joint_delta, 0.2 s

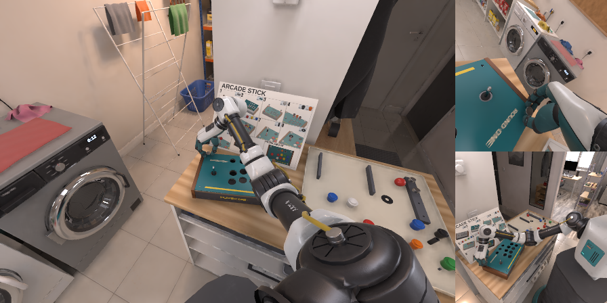R joints 41 28 77 58 -99 -55, 555 -341 75, 0 0 -100, 51 86 0, 17, tips 15 31 125, 24 63 126, 6 63 125, -10 41 66, -21 39 60. Torso joints 364. Base. Head -38 42. Camera 72 -56 611, 57 -45 -69, -61 -79 2

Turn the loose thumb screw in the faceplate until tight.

R435510600451572679484t500506498i499497499m500499499r500500500l500500500 B500500500
